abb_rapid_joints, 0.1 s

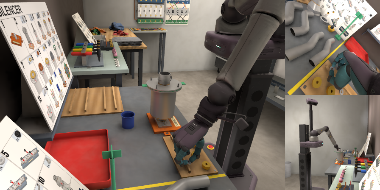R joints -79 76 -25 88 50 -7 6, 390 450 18, 0 0 -100, 93 36 0, 3, tips 18 33 107, 19 57 107, 6 44 64, -10 41 58, -22 41 52. Torso joints 780. Base. Camera 601 894 469, -14 -90 -42, -99 14 2
MoveAbsJ [-79.2,76.4,-25.4,87.6,50.0,-7.3,6.1], vmax, fine, tool0;
g_MoveTo 3.1;
Set_thumb [18.0,32.5,107.1];
Set_index [18.8,57.5,106.7];
Set_middle [6.3,43.9,64.3];
Set_ring [-9.5,41.0,57.5];
Set_little [-21.8,41.3,51.8];
Set_torso [780.4];
Set_base [0.0,0.0,0.0];

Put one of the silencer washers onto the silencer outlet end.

MoveAbsJ [-73.1,66.7,-20.4,96.9,42.3,-11.5,4.4], vmax, fine, tool0;
g_MoveTo 0.6;
Set_thumb [18.6,38.2,103.3];
Set_index [19.5,53.3,105.1];
Set_middle [6.3,44.9,62.3];
Set_ring [-10.5,41.8,56.2];
Set_little [-21.5,41.5,51.4];
Set_base [0.0,0.1,0.0];
